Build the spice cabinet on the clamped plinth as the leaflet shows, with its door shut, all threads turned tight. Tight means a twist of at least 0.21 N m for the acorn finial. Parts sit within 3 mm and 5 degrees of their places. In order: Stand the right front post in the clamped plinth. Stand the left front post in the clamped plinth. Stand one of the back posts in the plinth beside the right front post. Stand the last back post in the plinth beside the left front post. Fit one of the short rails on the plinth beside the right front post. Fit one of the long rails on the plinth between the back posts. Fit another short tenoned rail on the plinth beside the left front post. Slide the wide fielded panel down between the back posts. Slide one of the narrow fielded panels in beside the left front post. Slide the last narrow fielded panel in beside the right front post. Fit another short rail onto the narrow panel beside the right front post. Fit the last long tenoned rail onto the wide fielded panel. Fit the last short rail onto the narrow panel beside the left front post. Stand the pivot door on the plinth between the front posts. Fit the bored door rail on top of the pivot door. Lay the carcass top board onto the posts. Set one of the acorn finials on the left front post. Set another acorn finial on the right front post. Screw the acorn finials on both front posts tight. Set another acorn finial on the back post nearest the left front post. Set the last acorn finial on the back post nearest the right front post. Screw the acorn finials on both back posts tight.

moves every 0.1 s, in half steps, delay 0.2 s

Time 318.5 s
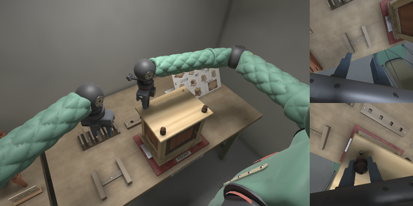C548 R494673398500600500531500595027e610633446 L452662350500600500600500496044e402593235

hold
R504496500
L503496499
hold
R504496498
hold
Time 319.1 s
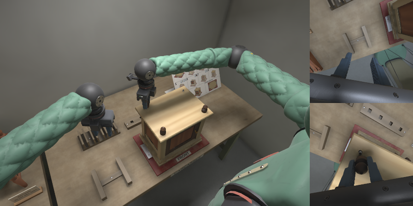C548 R494673399500600500531500595027e610633446 L452662350500600500600500496044e402593235

R501498498
R491508504
R483518508
R487516506503500499500
R497508501
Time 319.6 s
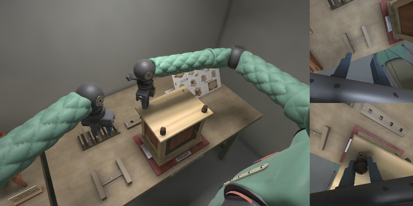C548 R492675399500600500531500595027e608634446 L452662350500600500600500496044e402593235

R504504498
R504504498
R503504499
R503506499
hold
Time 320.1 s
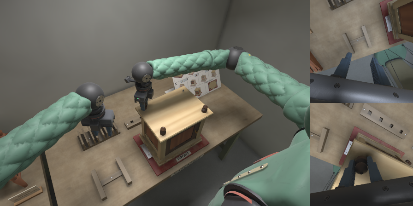C548 R491677400501600501531499595027e608635445 L452662350500600500600500496044e402593235

hold
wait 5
R503500499500544500500
R503500499500586500500e491516495
R503500499500604500500
R503500499500606500500
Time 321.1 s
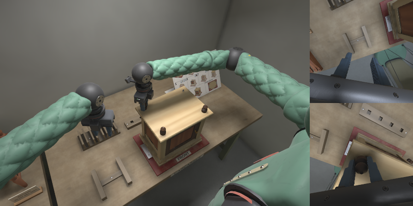C548 R491678400501600501551499586027e608637445 L452662350500600500600500496044e402593235

R503500499500606500500
R503500499500604500500
R503500499500604500500
R503500499502606501500
R503500499502608501500e494526491
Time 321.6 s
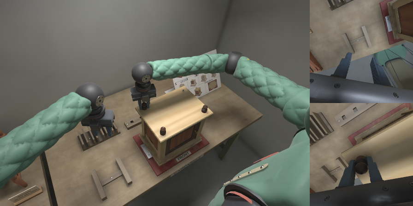C548 R491678400501600500600499508027e608643444 L452662350500600500600500496044e402593235

R503500499500606500500
R503500499500606500500
R503500499500604500500
R503500499500606500500
R503500499500606500500e493530489
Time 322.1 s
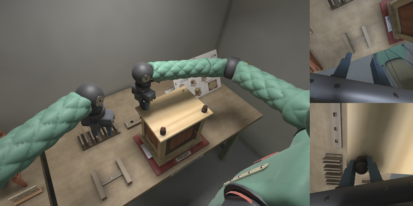C548 R491678400501600500570499428027e607648442 L452662350500600500600500496044e402593235

R503500499500606500500
R503500499500604500500
R503500499502602501500e496510495
R503500499502596501500e500488504
R503500499500564500500
